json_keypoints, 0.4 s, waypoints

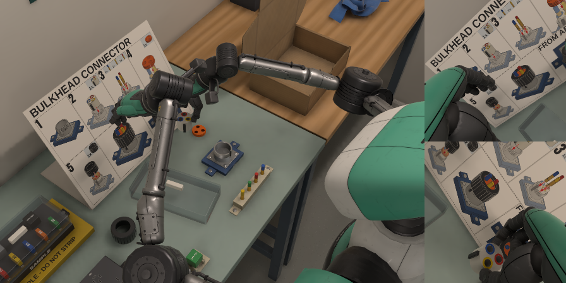R 633 -111 123, 1 0 -100, 87 49 1, 21, tips 15 22 124, 16 71 125, 6 45 63, -10 43 56, -22 42 51. L 601 48 245, 0 0 -100, -100 0 0, 96, tips 15 12 123, 21 -106 124, 4 -106 125, -13 -107 122, -28 -104 102. Camera 25 539 1079, 40 -51 -77, -78 -62 0
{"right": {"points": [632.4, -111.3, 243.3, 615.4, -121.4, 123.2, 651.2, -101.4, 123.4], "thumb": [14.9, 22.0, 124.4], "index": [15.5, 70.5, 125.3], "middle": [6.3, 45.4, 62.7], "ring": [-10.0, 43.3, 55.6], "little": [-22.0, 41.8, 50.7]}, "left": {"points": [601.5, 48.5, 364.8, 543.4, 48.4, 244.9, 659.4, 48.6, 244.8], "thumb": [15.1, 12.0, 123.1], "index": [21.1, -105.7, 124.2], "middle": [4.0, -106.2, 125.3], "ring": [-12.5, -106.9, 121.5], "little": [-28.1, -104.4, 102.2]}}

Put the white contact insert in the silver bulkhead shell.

{"right": {"points": [573.4, -125.6, 262.7, 567.2, -135.9, 142.6, 579.1, -113.3, 142.8], "thumb": [16.2, 41.0, 120.2], "index": [17.1, 52.8, 120.5], "middle": [6.3, 44.1, 63.5], "ring": [-10.1, 43.7, 55.4], "little": [-21.1, 40.5, 52.1]}, "left": {"points": [601.0, 48.5, 365.5, 543.0, 48.5, 245.5, 659.0, 48.6, 245.5]}}
